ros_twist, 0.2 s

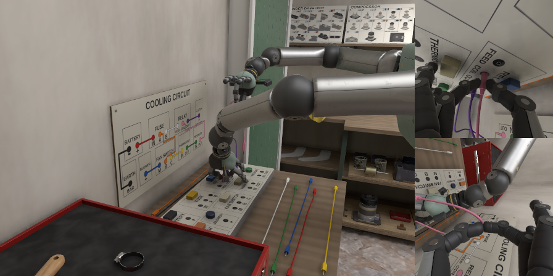R 626 -62 335, 10 91 -41, 6 41 91, 0, tips 0 -9 128, 23 78 145, 0 5 131, -23 78 145. L 662 -60 54, 10 -57 -82, 95 31 -10, 3, tips 0 11 144, 23 -78 145, 0 -10 146, -23 -78 146. Base. Camera 381 1023 544, 29 -91 -29, -95 -30 1

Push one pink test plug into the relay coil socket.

right_twist: {linear: {x: 0.003, y: 0.000, z: -0.002}, angular: {x: 0.00, y: 0.00, z: 0.00}}
right_gripper: {position: 0.000}
right_thumb: {thumb_x: 0.000, thumb_y: 0.000, thumb_z: 0.000}
right_index: {index_x: 0.000, index_y: 0.000, index_z: 0.000}
right_middle: {middle_x: 0.000, middle_y: 0.000, middle_z: 0.000}
right_ring: {ring_x: 0.000, ring_y: 0.000, ring_z: 0.000}
left_twist: {linear: {x: 0.003, y: -0.009, z: 0.036}, angular: {x: 0.00, y: 0.00, z: 0.00}}
left_gripper: {position: 0.000}
left_thumb: {thumb_x: 0.000, thumb_y: 0.000, thumb_z: 0.000}
left_index: {index_x: 0.000, index_y: 0.000, index_z: 0.000}
left_middle: {middle_x: 0.000, middle_y: 0.000, middle_z: 0.000}
left_ring: {ring_x: 0.000, ring_y: 0.000, ring_z: 0.000}
cmd_vel: {linear: {x: 0.000, y: 0.000}, angular: {z: 0.00}}
